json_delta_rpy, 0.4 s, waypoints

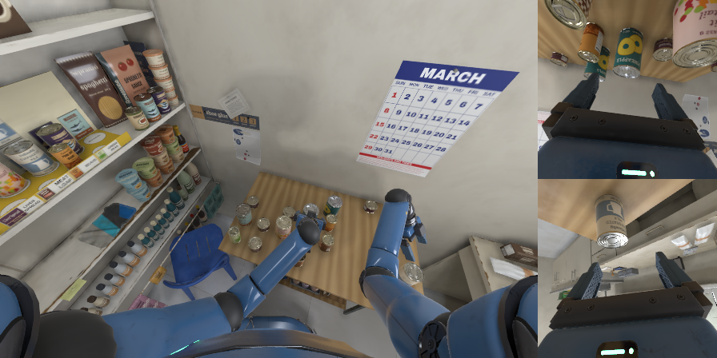R 384 -565 184, -53 -44 -72, 64 -77 0, 94. L 521 -179 177, 65 -23 -72, 34 94 0, 94. Base. Head 0 49. Camera 108 -3 903, 66 0 -75, 0 -100 0

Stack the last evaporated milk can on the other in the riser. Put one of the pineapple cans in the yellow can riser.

{"right": {"position": {"x": 2.4, "y": 45.9, "z": -52.9}, "rotation": {"roll": -1.1, "pitch": 1.6, "yaw": 0.5}}, "left": {"position": {"x": 5.6, "y": -0.2, "z": -5.4}, "rotation": {"roll": -0.4, "pitch": -1.0, "yaw": 0.0}}}
